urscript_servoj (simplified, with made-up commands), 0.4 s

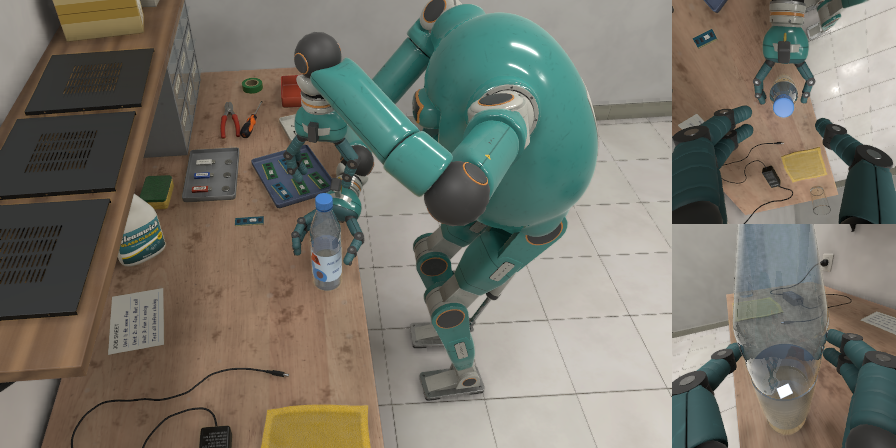R joints 68 3 -58 95 11 -40 119, 419 323 106, 39 89 -25, 92 -40 1, 90, tips 0 -54 145, 12 52 147, -12 53 147. L joints 101 89 -44 112 -67 112 -150, 411 307 285, 0 0 -100, -91 41 0, 70, tips 0 44 146, 12 -43 147, -12 -43 147. Torso joints 416. Camera 446 1161 965, -5 -73 -68, -100 8 -2
right: servoj([1.1884, 0.0504, -1.0069, 1.6634, 0.1866, -0.7002, 2.0799])
right: rq_move(74)
right: set_thumb([0.000, -0.054, 0.145])
right: set_index([0.012, 0.052, 0.147])
right: set_middle([-0.012, 0.053, 0.147])
left: servoj([1.7624, 1.5604, -0.7696, 1.9474, -1.1683, 1.9530, -2.6266])
left: rq_move(114)
left: set_thumb([0.000, 0.044, 0.146])
left: set_index([0.012, -0.043, 0.147])
left: set_middle([-0.012, -0.043, 0.147])
set_torso([0.416])

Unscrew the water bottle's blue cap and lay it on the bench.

right: servoj([1.2399, 0.0955, -1.0079, 1.7509, 0.3135, -0.8964, 2.0707])
right: rq_move(73)
right: set_thumb([0.000, -0.054, 0.146])
right: set_index([0.012, 0.053, 0.147])
left: servoj([1.7616, 1.5598, -0.7695, 1.9469, -1.1688, 1.9536, -2.6304])
left: rq_move(112)
